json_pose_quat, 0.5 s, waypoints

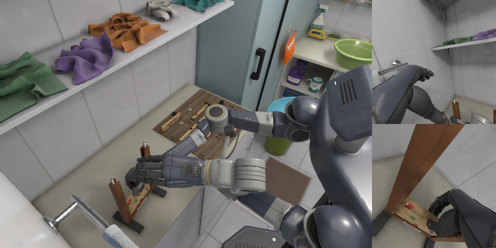R 680 -9 932, 0 0 -100, 96 -29 0, 10, tips 15 33 124, 24 58 125, 7 58 125, -10 43 56, -22 42 51. L 511 125 1321, 62 -34 -71, -78 -34 -52, 96, tips 15 12 123, 21 -106 124, 4 -106 125, -13 -107 122, -28 -104 102. Base. Camera 379 486 1852, 13 -70 -70, -98 -18 0
{"right": {"position": [0.680, -0.009, 0.932], "rotation": [0.001, 0.802, 0.597, 0.001], "gripper": 0.010, "thumb": [0.015, 0.033, 0.124], "index": [0.024, 0.058, 0.125], "middle": [0.007, 0.058, 0.125], "ring": [-0.010, 0.043, 0.056], "little": [-0.022, 0.042, 0.051]}, "left": {"position": [0.511, 0.125, 1.321], "rotation": [0.062, -0.729, 0.570, -0.374], "gripper": 0.096, "thumb": [0.015, 0.012, 0.123], "index": [0.021, -0.106, 0.124], "middle": [0.004, -0.106, 0.125], "ring": [-0.013, -0.107, 0.122], "little": [-0.028, -0.104, 0.102]}, "base": [0.000, 0.000, 0.000]}

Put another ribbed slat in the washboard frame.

{"right": {"position": [0.680, -0.008, 0.918], "rotation": [0.001, 0.802, 0.597, 0.003], "gripper": 0.000, "thumb": [0.015, 0.038, 0.123], "index": [0.024, 0.056, 0.125], "middle": [0.006, 0.055, 0.124], "ring": [-0.011, 0.043, 0.056], "little": [-0.022, 0.042, 0.050]}}
